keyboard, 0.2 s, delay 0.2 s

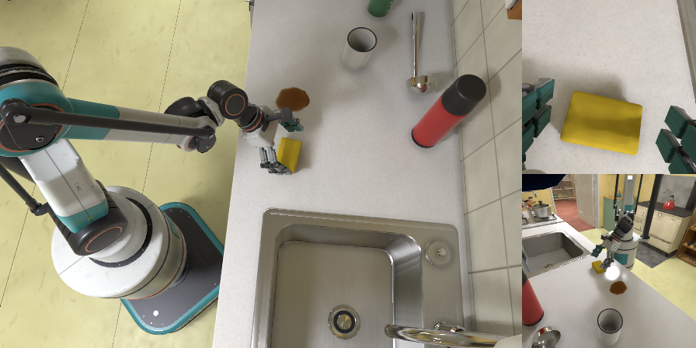R 75 963 386, 60 79 -16, -26 0 -97, 115. Camera 1897, 0 95 32, 100 0 0

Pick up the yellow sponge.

> d1 f5 s1 x10
